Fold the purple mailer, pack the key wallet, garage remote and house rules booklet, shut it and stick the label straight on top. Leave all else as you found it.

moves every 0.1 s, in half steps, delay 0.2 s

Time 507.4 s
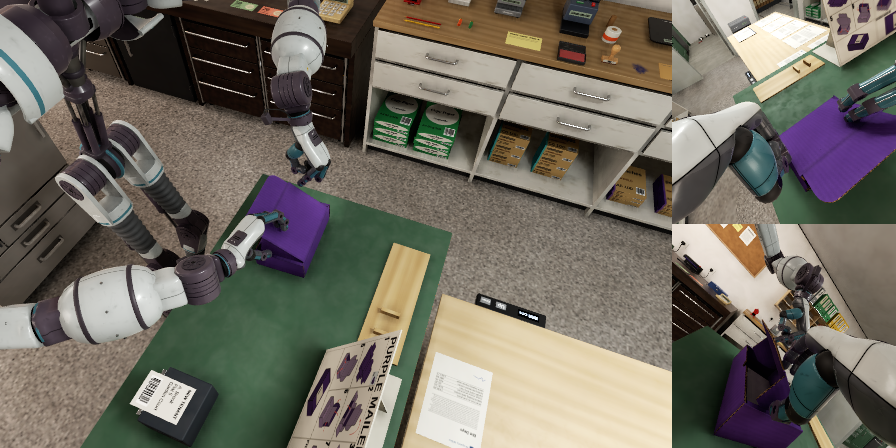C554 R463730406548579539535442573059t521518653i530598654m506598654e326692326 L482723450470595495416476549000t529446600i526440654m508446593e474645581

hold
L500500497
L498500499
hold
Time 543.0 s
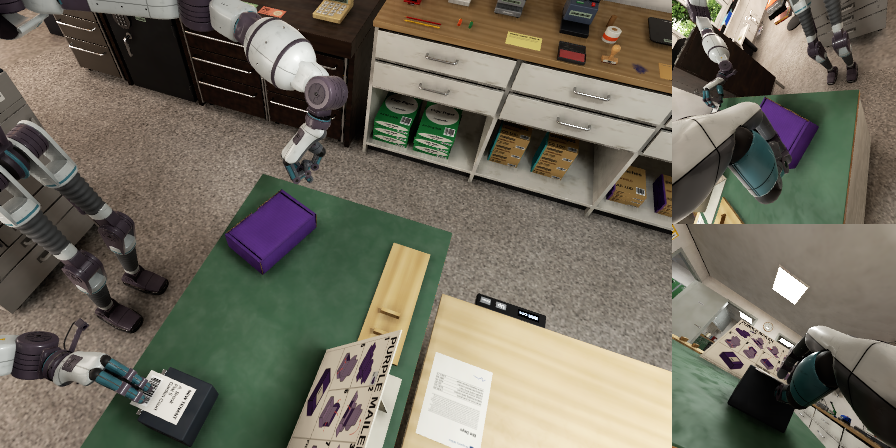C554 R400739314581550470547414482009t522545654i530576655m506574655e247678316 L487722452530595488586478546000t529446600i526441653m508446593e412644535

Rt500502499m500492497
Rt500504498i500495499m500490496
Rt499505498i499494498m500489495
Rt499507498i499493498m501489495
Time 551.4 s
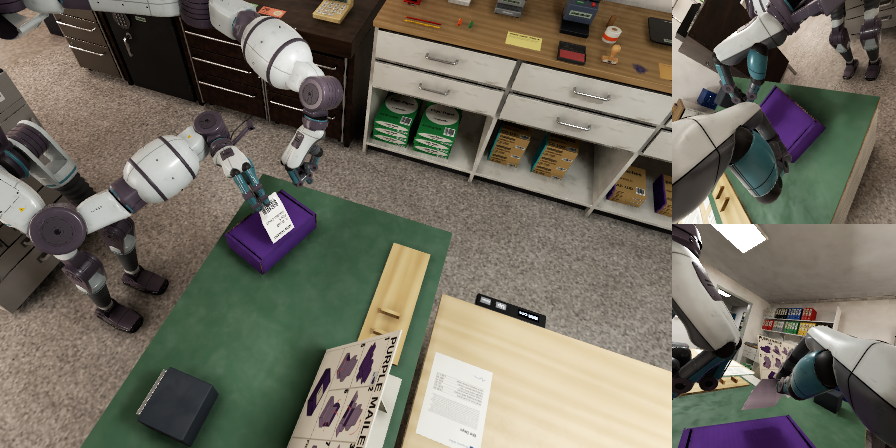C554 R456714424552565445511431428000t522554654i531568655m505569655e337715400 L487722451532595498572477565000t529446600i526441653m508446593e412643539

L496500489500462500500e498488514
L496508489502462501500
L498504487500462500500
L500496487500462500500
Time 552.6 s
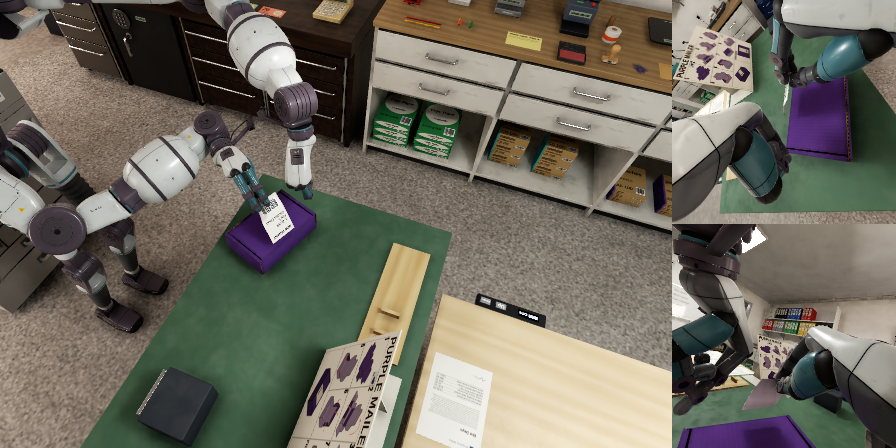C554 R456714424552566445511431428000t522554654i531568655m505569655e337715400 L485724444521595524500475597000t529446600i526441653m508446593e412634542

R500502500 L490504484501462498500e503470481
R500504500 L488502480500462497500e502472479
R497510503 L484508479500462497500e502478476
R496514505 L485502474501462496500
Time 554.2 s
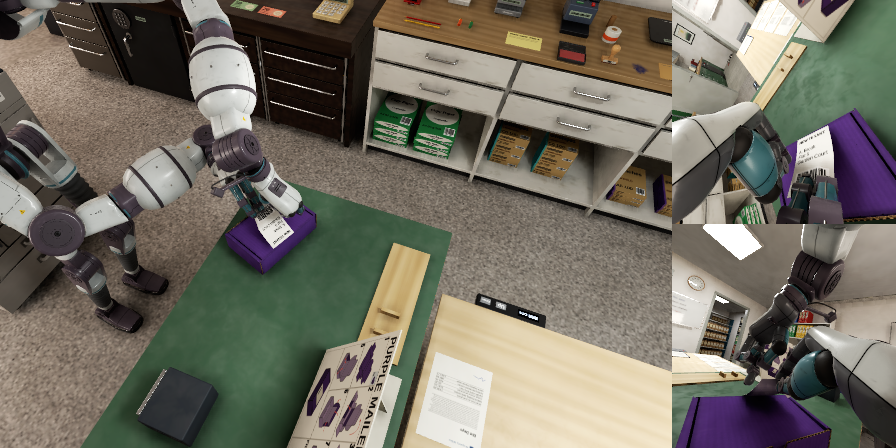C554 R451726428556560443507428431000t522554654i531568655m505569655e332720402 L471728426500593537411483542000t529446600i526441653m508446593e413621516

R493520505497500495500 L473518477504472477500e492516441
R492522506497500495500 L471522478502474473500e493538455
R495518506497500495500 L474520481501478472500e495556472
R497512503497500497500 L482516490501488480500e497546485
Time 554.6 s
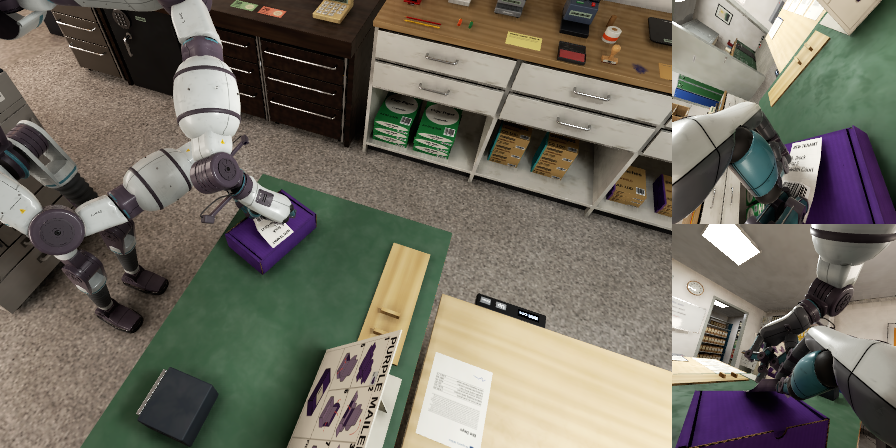C554 R449730430557557441505426433000t522554654i531568655m505569655e331722404 L465731421505592539402497519000t529446600i526441653m508446593e411623504

hold
hold
L500500500500500500500
hold
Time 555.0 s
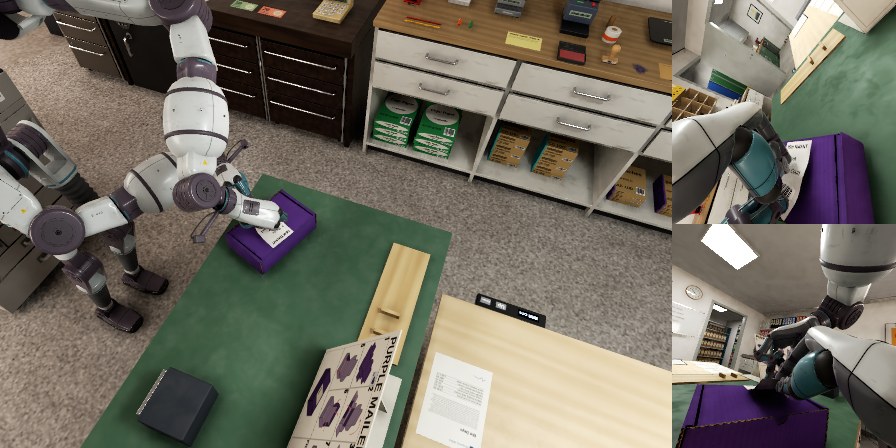C554 R449733430558555440504424435000t522554654i531568655m505569655e330722404 L462734419513591540401511509000t529446600i526441653m508446593e411631500

hold
hold
hold
hold
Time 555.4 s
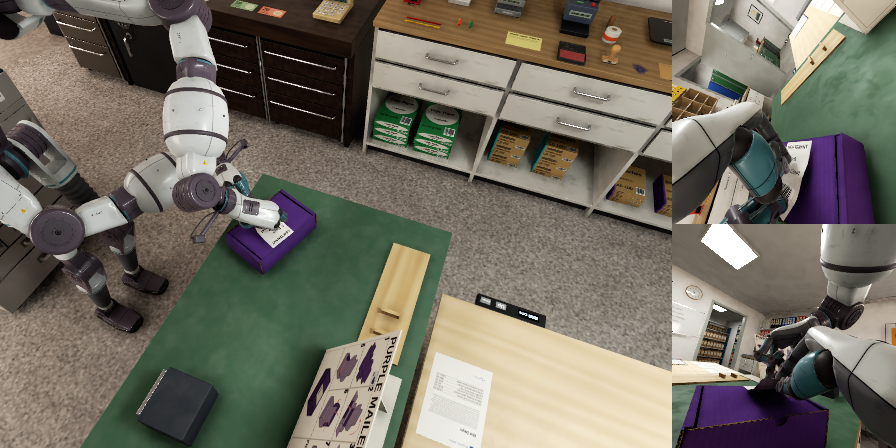C554 R449732430558555440504424435000t522554654i531568655m505569655e330722404 L462733419514591540401511509000t529446600i526441653m508446593e411631500

R498500499
hold
hold
hold
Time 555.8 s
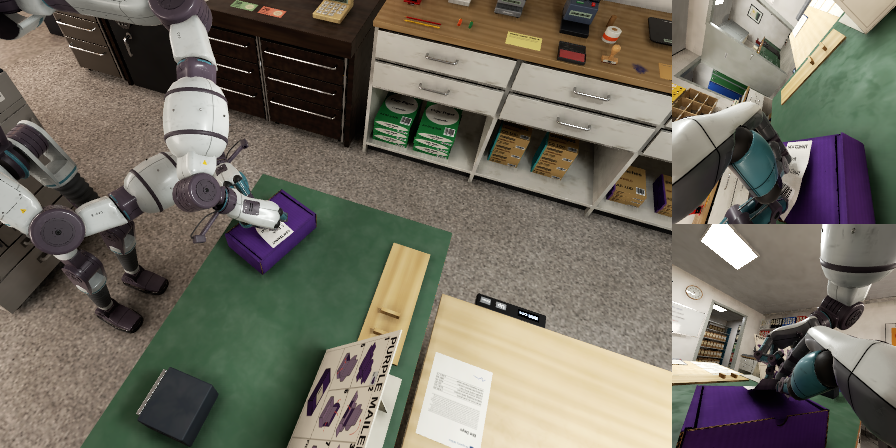C554 R449733430558555440504424435000t522554654i531568655m505569655e330722404 L462734419513591540401511509000t529446600i526441653m508446593e411631500

R499500502
R496500505
R493500505
R495500503
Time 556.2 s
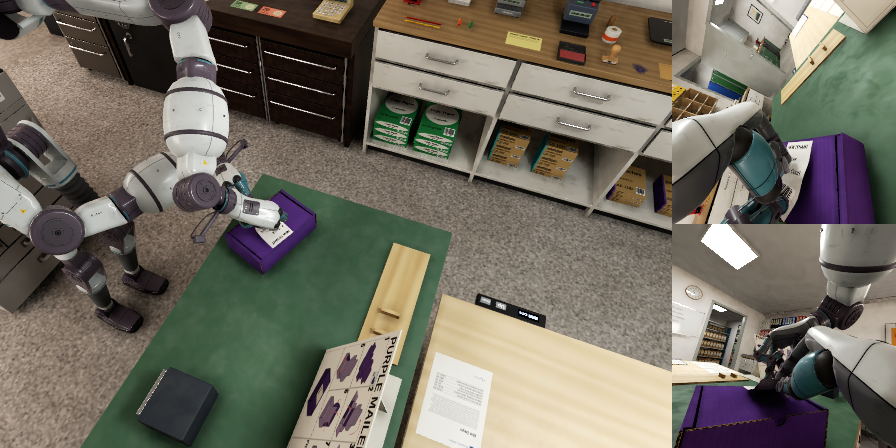C554 R448733430558555440504424435000t522554654i531568655m505569655e330722404 L462734419513591540401511509000t529446600i526441653m508446593e411631500

L498500499
hold
hold
hold
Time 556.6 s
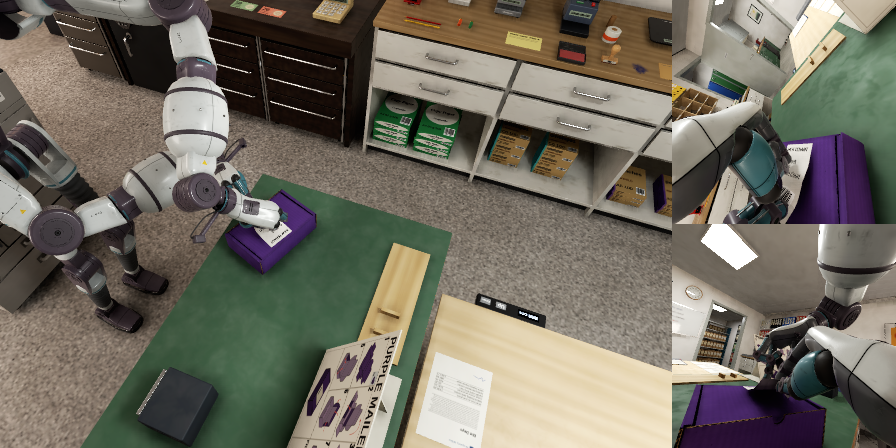C554 R447732431558555440504424435000t522554654i531568655m505569655e329723404 L462734419513591540401511509000t529446600i526441653m508446593e411631500

L501514498501496496500e498526499
L504528495499494492500e497550497
L504540493499494489500e495556490
L506532492499496486500e493548489
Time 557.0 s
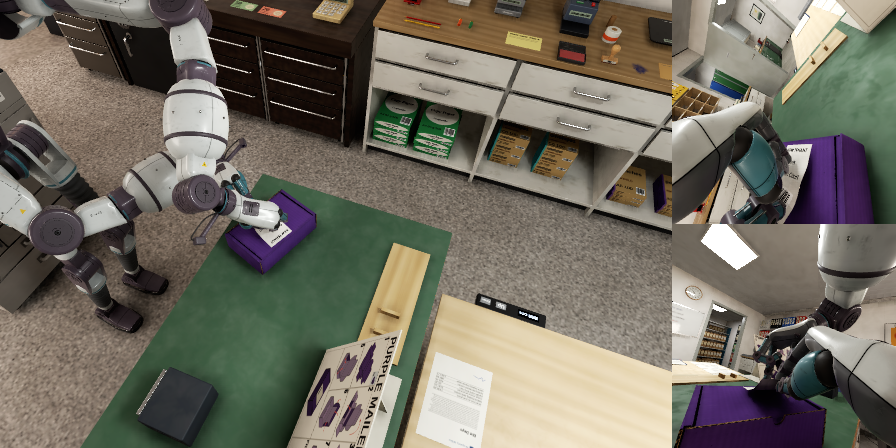C554 R447732431558555440504424435000t522554654i531568655m505569655e329723404 L462735418514591540401512508000t529446600i526441653m508446593e411633500

R502500501 L501526496499498492500e495536493
hold
hold
L503524500
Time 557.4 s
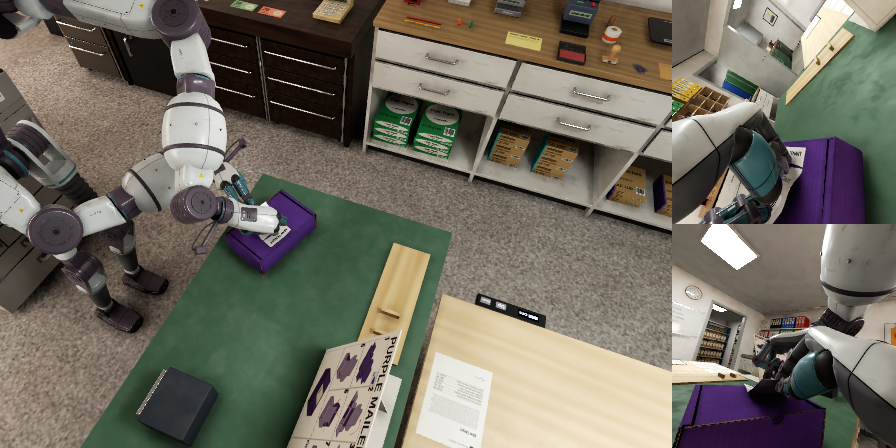C554 R447733431558555440504424435000t522553654i531568655m505569655e329722404 L463738417520589540402520504000t529447600i526441653m508446593e410641498

Rt501504499i499500500
R504494501t500501500i499500500 L501524498502500501500
R506490502t500499500i501500500
Ri501500500m500501500 L503524500499500502500
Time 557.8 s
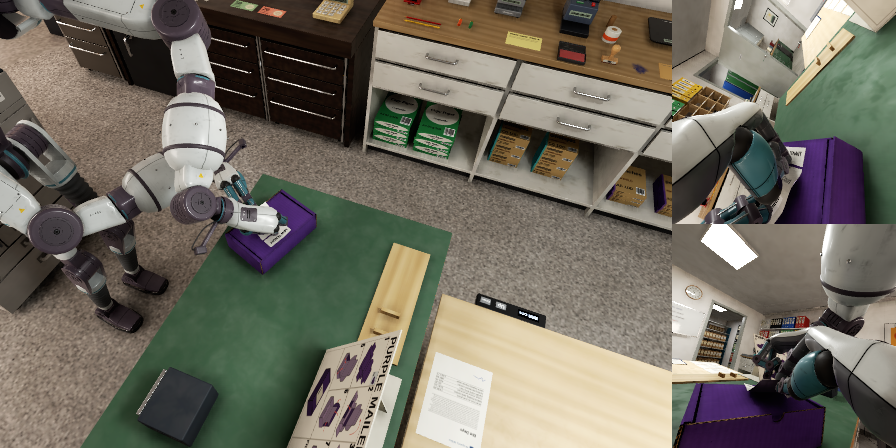C554 R447733431558555440504424435000t522553654i530568655m505569655e329723405 L463738417520589540402520504000t529447600i526441653m508446593e410642498

Rt501499500i501501500m500502500 Li500497501
R503496503i500502500
Rt501498500i500504500m500504500
R503494503502498501500t501492499i499506500m500506500 Li499495501
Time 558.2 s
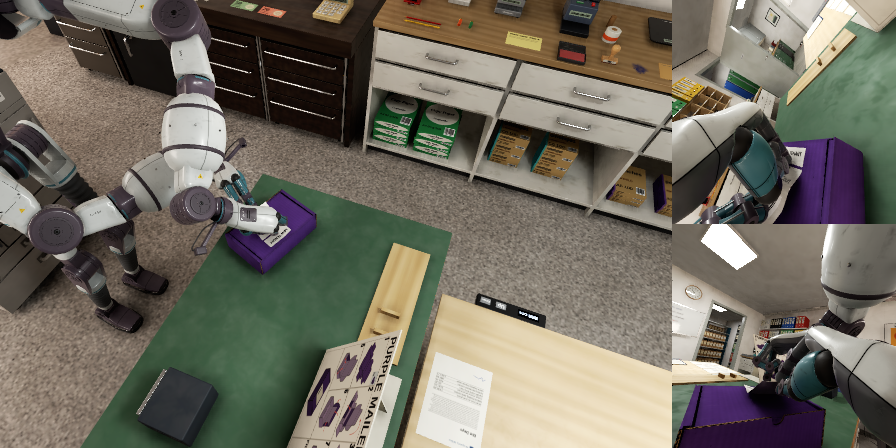C554 R447732431558555440504424435000t521551654i531569655m505570655e329723405 L463738417521589540402521504000t529447600i526441653m508446593e410642498

R500492506t501487499i499509500m500509500e505496494 L501526498502500501500
R500494506502500501500t501484498i499510500m500510500
R499494507t501483497i500511500m500511500 Li499494502
R493496515t501486496m500507500 Li499494502
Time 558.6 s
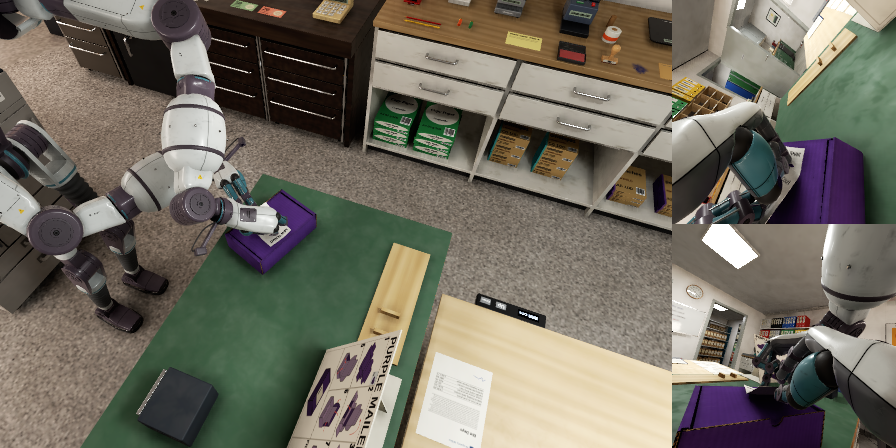C554 R447731431558555440504425434017t521539654i530576655m505578655e329722404 L463738417521589540402522503000t529447600i526441653m508446593e410642498

R485496524i500504500m500503500e484516515
R477496530i499500500m500499500e476522522 L502526501499500502500i500496501
R476494532t499500499i500499500e478522520
R483492523t499504501e485512511 Li500499500
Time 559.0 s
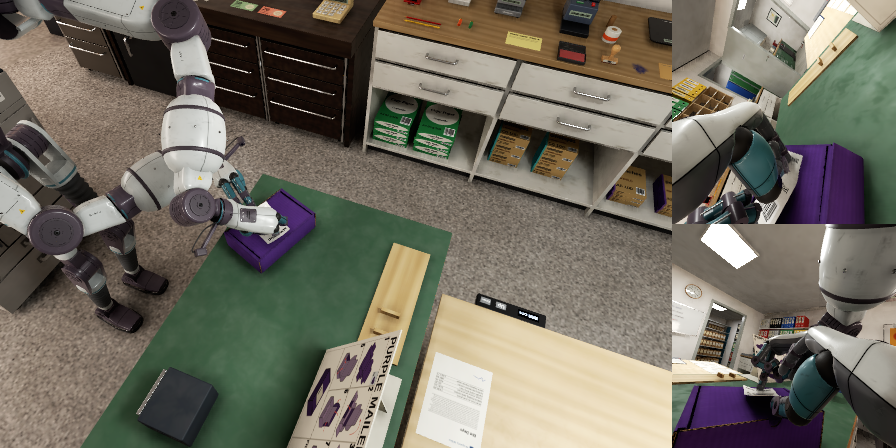C554 R445732432558555440504425434041t523524651i530585655m505586655e329723405 L463737417522589541403522503000t529446600i525438654m508446593e410642498

R497502503t499507503 Li501503499
Rt499507503 Li501505498
Li500502499
Li500502500
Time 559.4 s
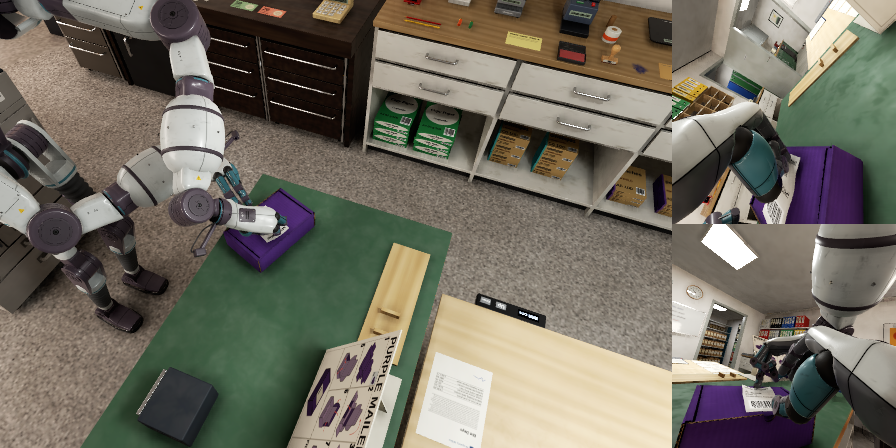C554 R442730436558556441504425434036t522528652i530584655m505585655e326726408 L463737417523589540403523503000t529445600i525437655m508446593e409642497

hold
R507502498 Li500502500
R508504496 Li501503499
L500526503
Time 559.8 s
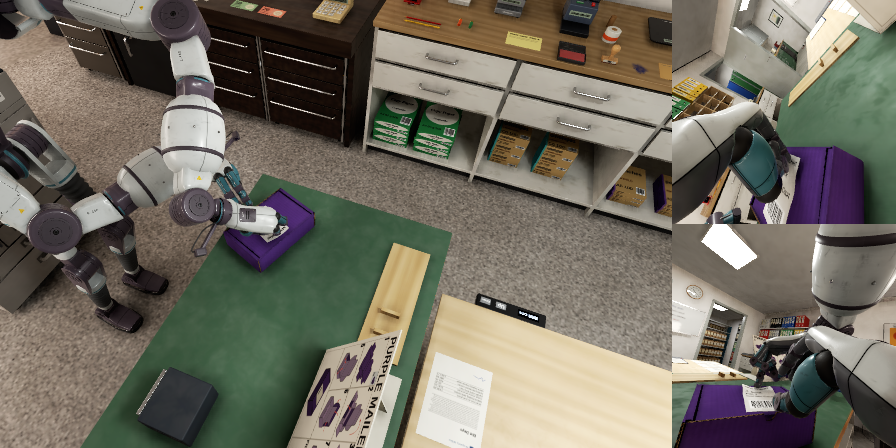C554 R442731436558556441504425434032t521531653i530584655m505585655e326726408 L463737417522589540403523503000t529445600i525437655m508446593e410642497

Li501503499
Li500501500
hold
R503502500 L499524502496494505500i500502500
R500502500 L500524503490484505500i501503499
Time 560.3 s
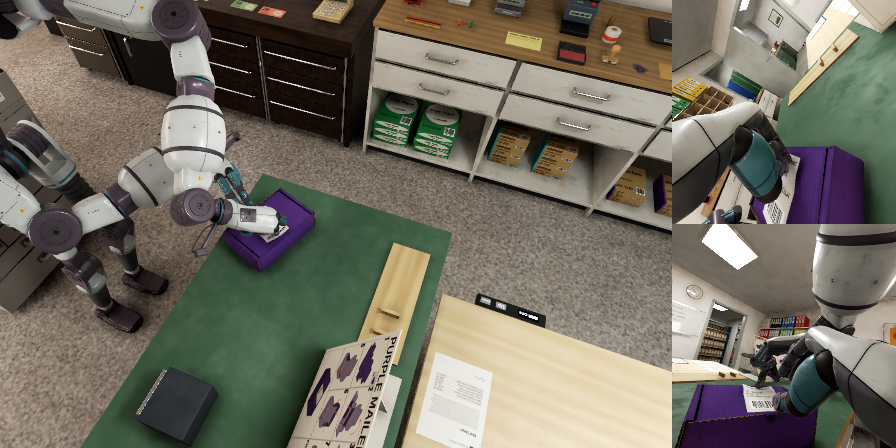C554 R442731436558556441504425434032t521531653i530584655m505585655e326726408 L463738417522589540403523503000t529446600i526439654m508446593e410642498

R490498499499498502500e487510494 L502526504488480505500i501504498
R474492496500494503500e464524490 L500526503490482505500i501504499
R469490487499486507500e449528470 L500526503496488505500i501505498
R478494471498478514500 L497528503499490504500i501507498
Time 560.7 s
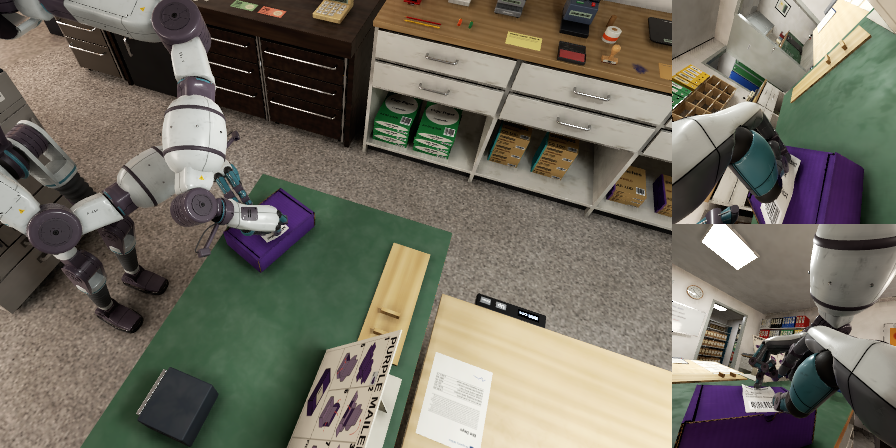C554 R442730436558556441504425434032t521531653i530584655m505585655e325727407 L463737417519591537403523495000t529446600i525437654m508446593e409644498

R490500460496474520500 L499526502497490503500i501505498
R496504455493474523500 L499524502496490505500i501504499
R499504457491474526500 L499526502496490505500
R504504459490476528500e484480423 L499524502497490503500
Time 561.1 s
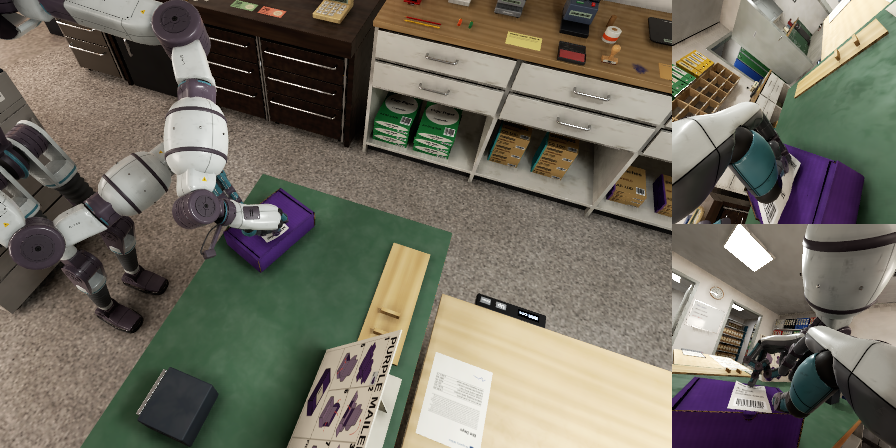C554 R436729431560561448521425437032t521531653i530584655m505584655e315730397 L463738417515592535404522484000t529446600i526439654m508446593e409645497

R508508457488480527500e492476433 L497526503499490504500i501505498
R513516456486484522500e494478442 L499526502500488506500
R517524462490490515500 L499526502500488506500
R518534473496494507500 L499526502503490505500i501507498
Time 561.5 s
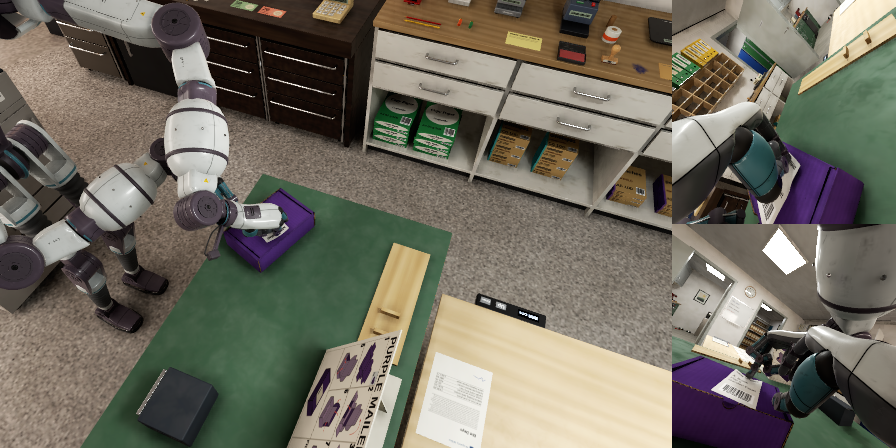C554 R436729423556568453544427448032t521531653i530584655m505584655e312727381 L463738417513593533405522476000t529446600i526438654m508446593e409647496

R516530485500498503500 L497518503501492508500
R509518492 L496502505494496513500i501507497e505494512
R505510497 L497488513490498515500i501508497
Rt500494501 L494478516487500518500i501507498
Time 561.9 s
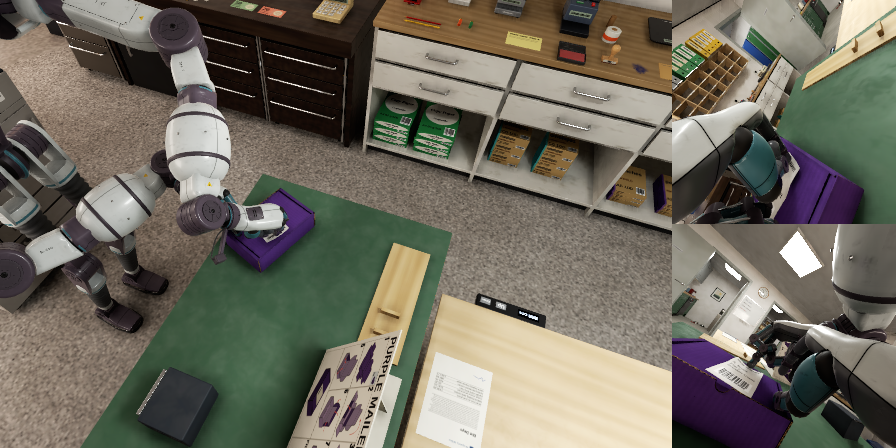C554 R438734417554569452552428454029t521535653i530584655m505584655e311725376 L463737417508593535407520469000t529445600i525438654m508446593e408648493

Rt500492501 L489478525484500518500i500498501
L478492539482500521500i499496502
Rt501492502 L471504549481500523500
Rt500492502 L470506554479500524500e509498594
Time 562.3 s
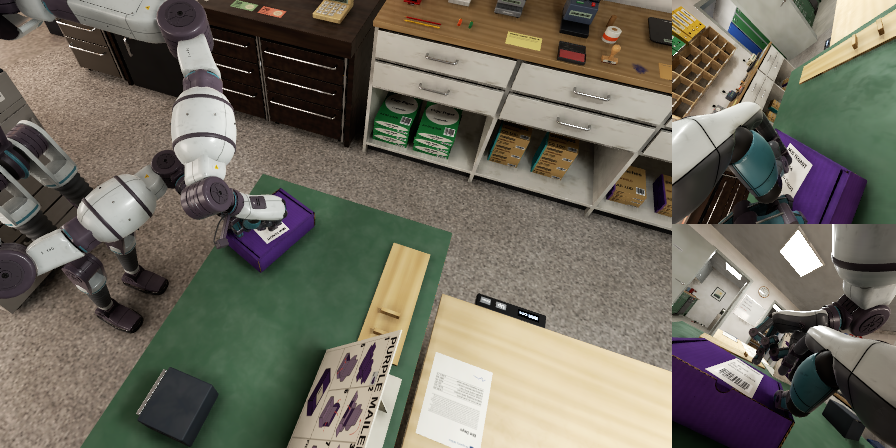C554 R439734417554570452552428454028t521535652i530584655m505584655e311725376 L461733420498596526406507467000t529446600i526442653m508446593e411644502

Rt501491502 L468510557479500524500i500501500
Rt500489502i500506501 L464512558481502523500i500499500
Rt500489501i500507500 L470516545483502517500
Rt499489501i500505500 L485510521i500501500
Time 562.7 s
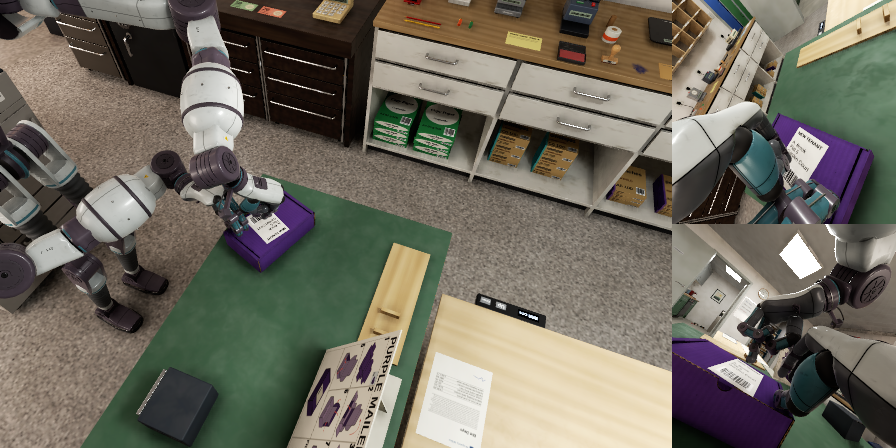C554 R439734418555568452551427455026t522536653i530579654m505584655e310725376 L455732429482597513407487466000t530445600i526440654m508446593e413644521

Rt499489501i500501500 Li500499500
Rt500489502i500499500 Li500499500
Rt500489502i500498500 Li500501500
Li500502500
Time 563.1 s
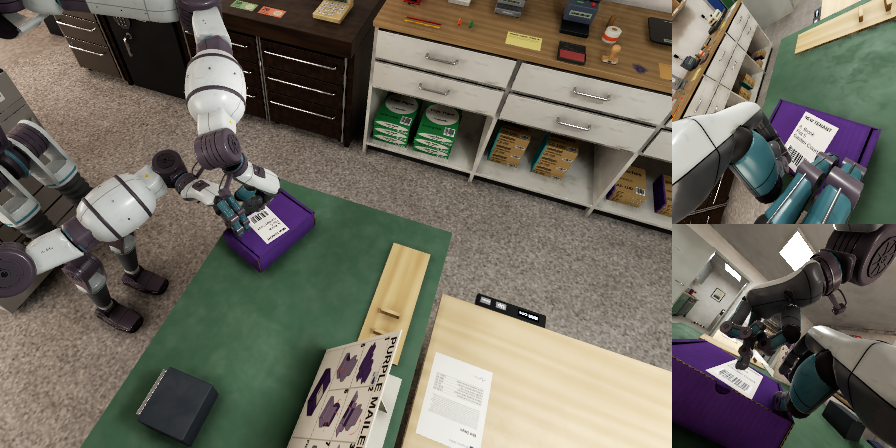C554 R439734417554569452552428454031t521534653i530586655m505584655e311725376 L451734435475597505408478469000t530446600i526440654m508446593e412645532

Rt499488502
Rt498488502 L504506501i500501500
Li500499500
Li500499500
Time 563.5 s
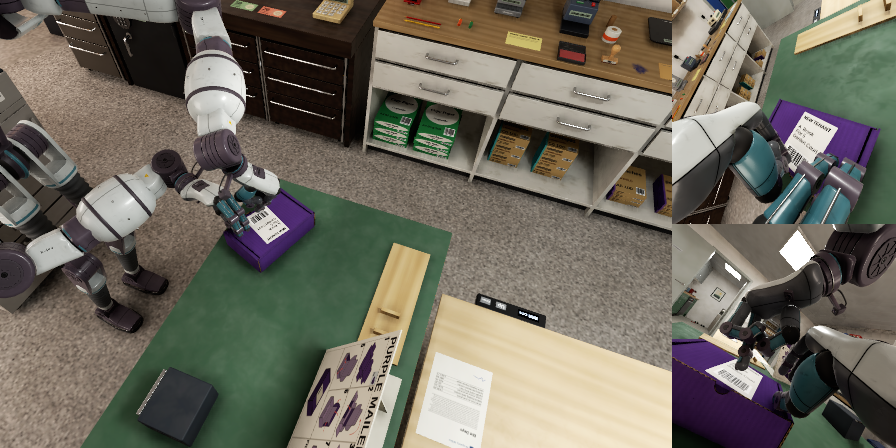C554 R439734417554569453552428454031t522533653i530584655m505584655e311725376 L451734435475597506408478469000t529446600i526441654m508446593e412645532

Rt499487501 L501504498i500501500
Li500501500
Rt498486501
L498512499
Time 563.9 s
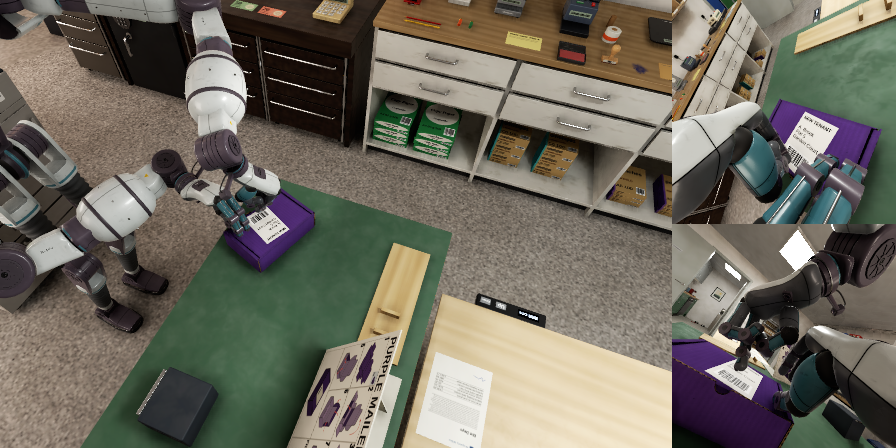C554 R439734417554570453552428454030t522533653i530584655m505584655e311725376 L451734435475597506408478469000t530445600i526440653m508446593e412646532

Rt498486502 L496520499i500499500
Rt498486502 L497522500i500501500
Rt498485502 L501516498i500501500
L501510498
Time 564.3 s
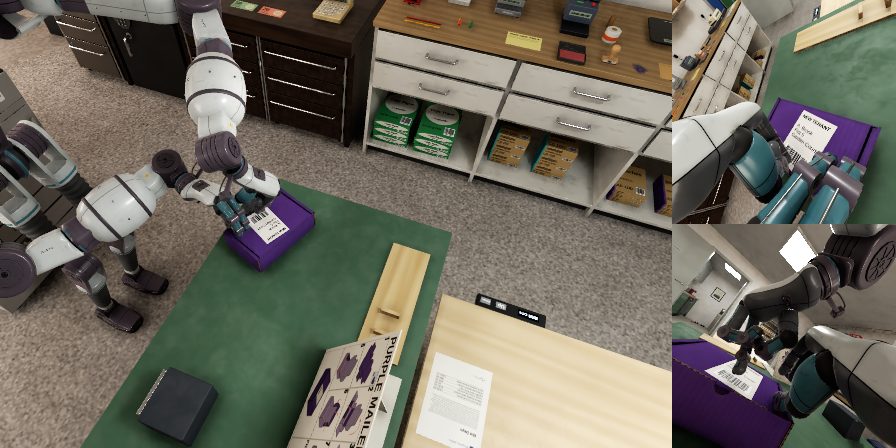C554 R439734417554569453552428454031t522533653i530584655m505584655e311725376 L450736435475597506408478468000t529446600i526440654m508446593e412647531

L500506497
Rt498485502 L497506495i500499500
Rt498484502 L496506492
L495506490
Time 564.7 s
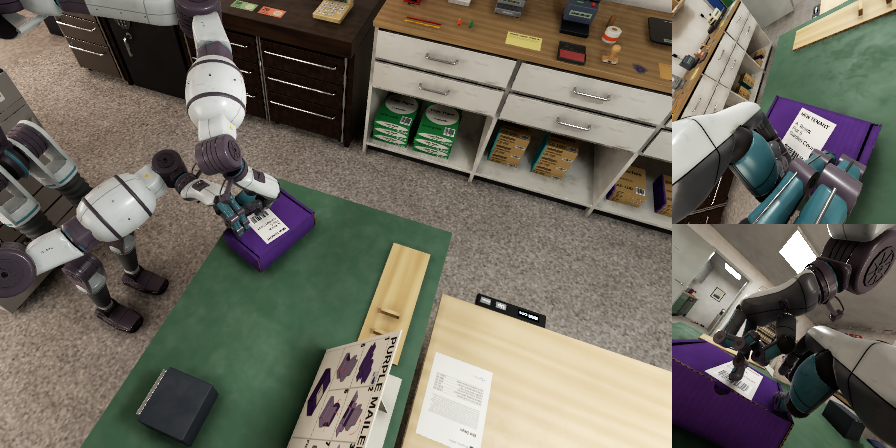C554 R439734417554569453552428454031t522533653i530584655m505584655e311725376 L450738435475597506408478468000t529446600i526441653m508446593e412648531

L493506489i500498501
L492506491
Rt498483501 L494506492
Li500499500
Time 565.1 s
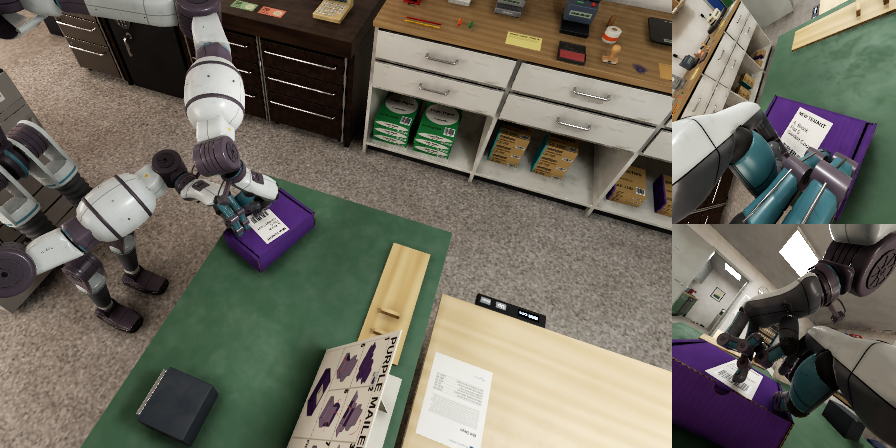C554 R439734417554569453552428454031t522533653i530584655m505584655e311725376 L449738433475597506408478468000t529446600i526441653m508446593e412648530

Rt497483501
Lt501499500
Rt497482502 L498506496
L498504496500504500500i499498501
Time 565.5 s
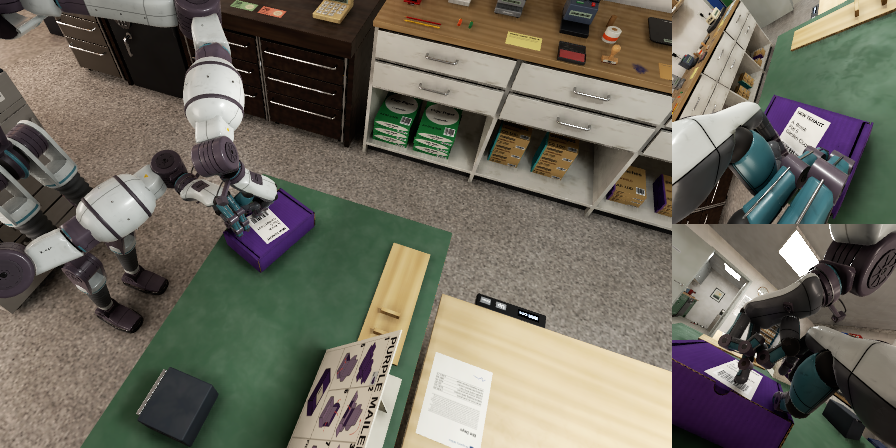C554 R439734417555569453551428454031t522533653i530584655m505584655e310725376 L449738433475597505408478468000t529446600i526440654m508446593e412648530

L498500499490510497500e501492527
L499494502481518492500t500499499i499499500
Ri500499500 L499488507475524489500
L502484507472526490500i500501500
Rt497482501 L505484507473524485500i500502500
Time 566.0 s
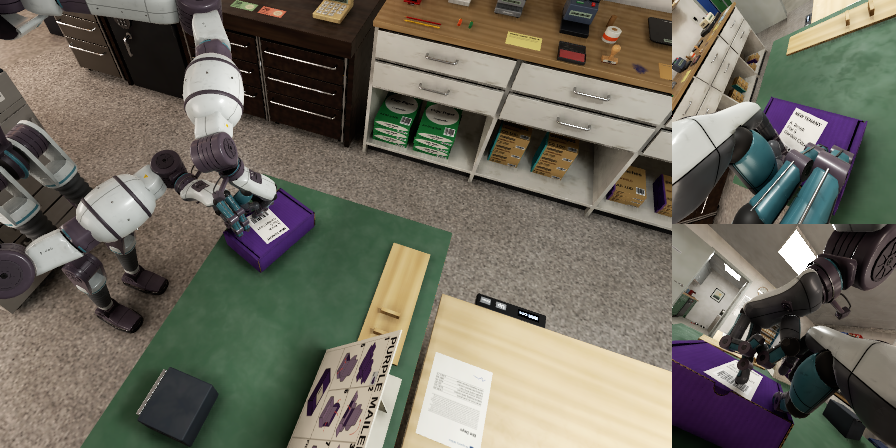C554 R439734417555569453552428453031t522533653i530584655m505584655e310725376 L449737433477597500405478476000t530445600i526439654m508446593e412647535

Rt497482501i500501500 L506486505477524481500t500501500
Ri500501500 L504488501481524476500i500501500
L503490500485524474500e488502548
L500492500485522474500e487504544
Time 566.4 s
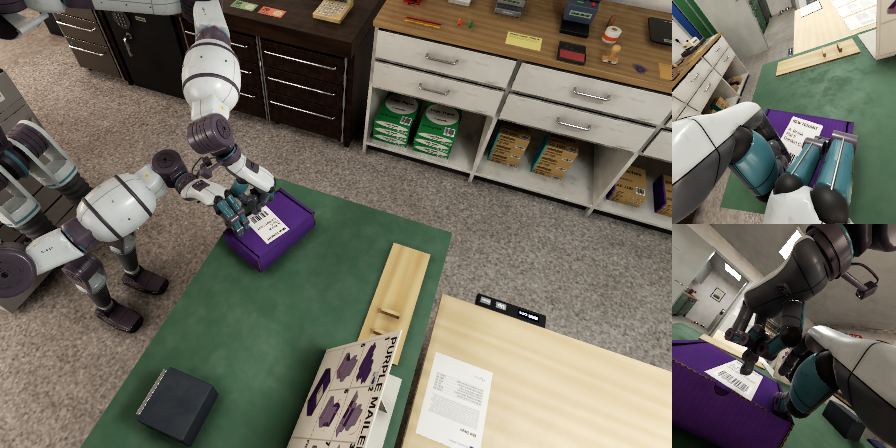C554 R439734417554569453552428454031t521532653i530584655m505584655e311725376 L450734433487598487401486497000t530445600i526440654m508446593e409648550

L500494500485520471500e484512544
L497496500484520473500
Rt497483502 L497500500484522473500
Rt497483502 L500502503481522473500
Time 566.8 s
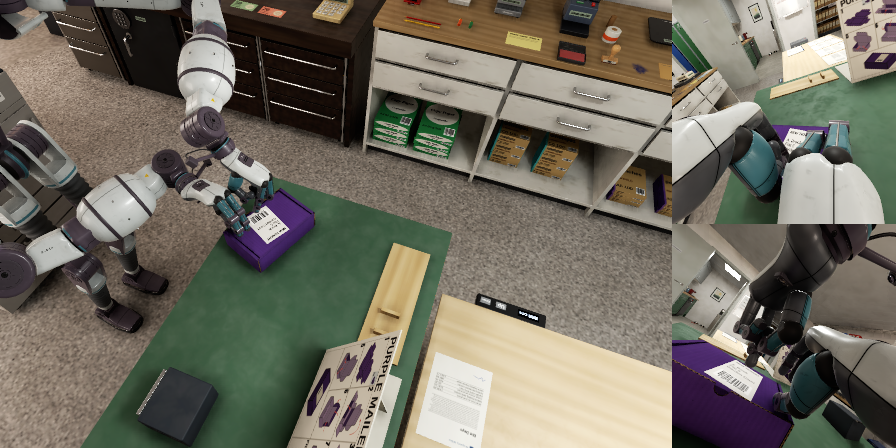C554 R439734417554569453552428454032t521532653i530584655m505584655e311725376 L450731433501598479401503512000t530446600i526440654m508446593e407649559

L500508506479522475500
L501512508478524479500e470534554
Rt497483501 L502514510477526483500e468534554
L507518514478528486500e465538554
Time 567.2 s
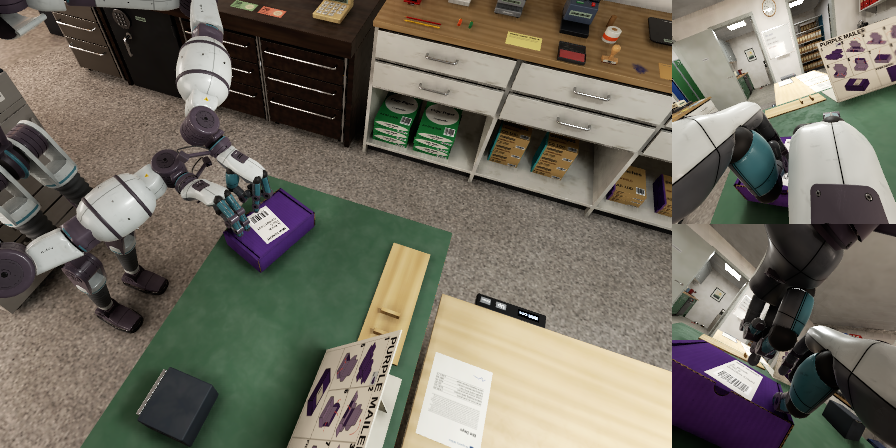C554 R439734417554569453552428454032t521532653i530584655m505584655e311725376 L450731433517592466407527527000t530446600i526440654m508446593e402655569

L508524515475530489500e462548551
L510526516474532494500
L510530516479530498500
L507530511486518498500
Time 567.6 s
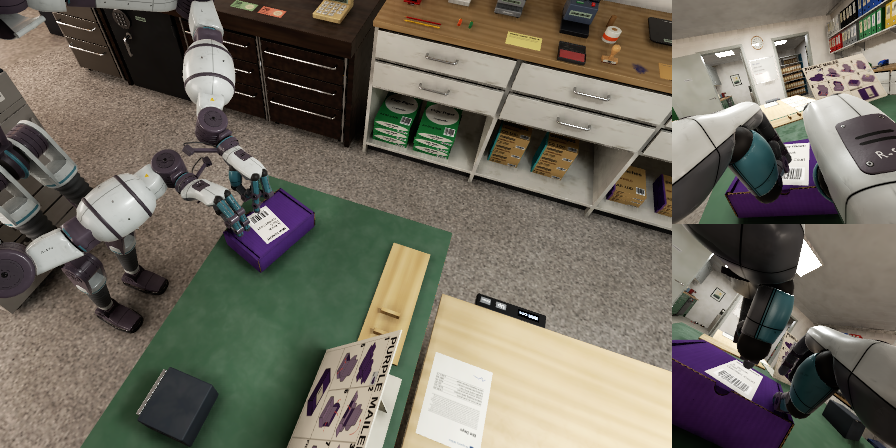C554 R439734417554569453552428454032t521532653i530584655m505584655e311725376 L451733434519585451416540538000t530446600i526440654m508446593e396662579

Rt498483502 L503530505
L500520497497502500500
L496508492
L496502492
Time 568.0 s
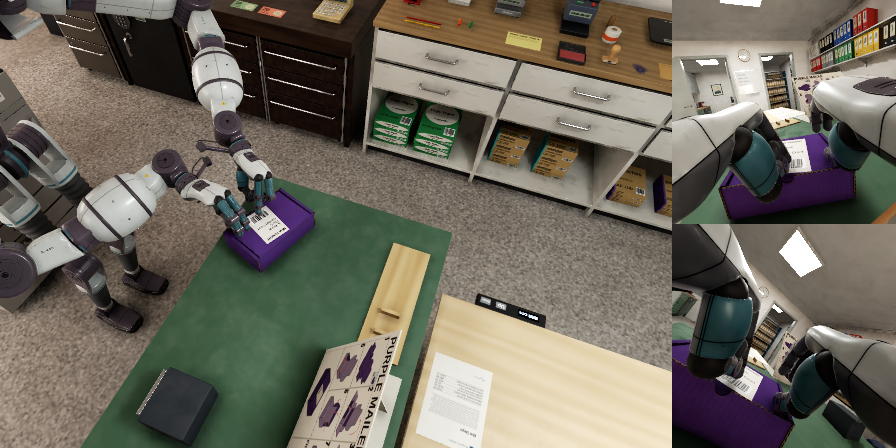C554 R439734417554569453552428454032t521532653i530584655m505584655e311725376 L452739437511578439424547546000t530446600i526440654m508446593e389672583

L496502492
L496502492
L495502490
Li500501500
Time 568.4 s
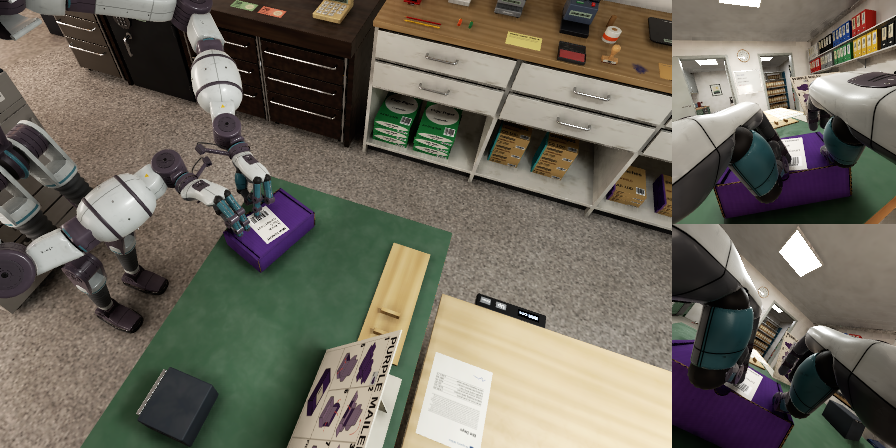C554 R439734417554569453552428454032t521532653i530584655m505584655e311725376 L450740435511578438425547546000t530446600i526440654m508446593e389673583

hold
hold
Lt500499500
Rt498484502
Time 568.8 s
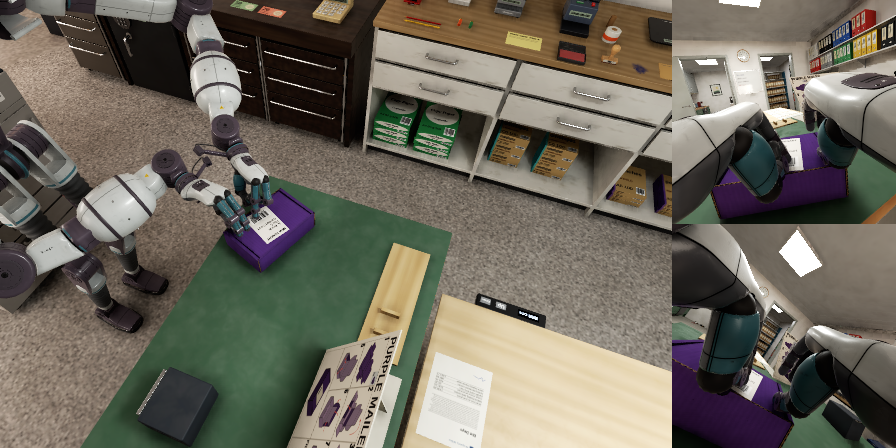C554 R439734417554569453552428454032t522532653i530584655m505584655e311725376 L450740434511578438425547546000t530446600i526440654m508446593e389673582

L501500498
hold
Rt498484501
L501502498
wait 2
Rt498483502 L501504498
L501508498
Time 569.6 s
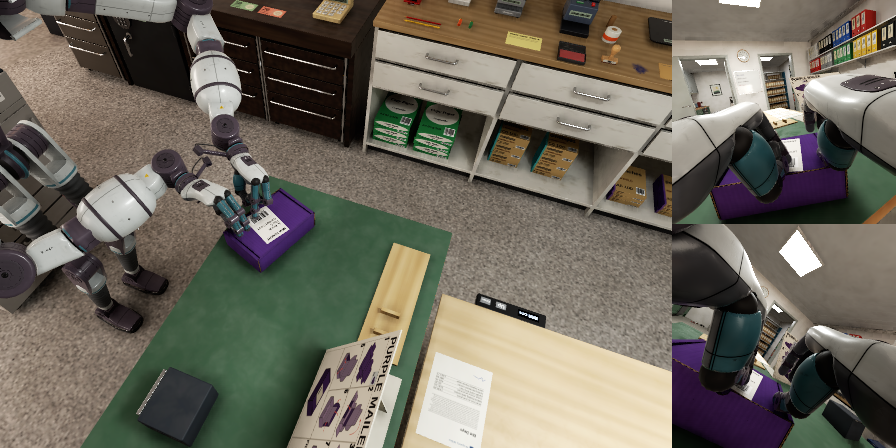C554 R439734417554569453552428454031t522533653i530584655m505584655e311725376 L450739434511578438425547546000t530446600i526440654m508446593e390673582

L500508497
L498504496
L496504492
L495504490
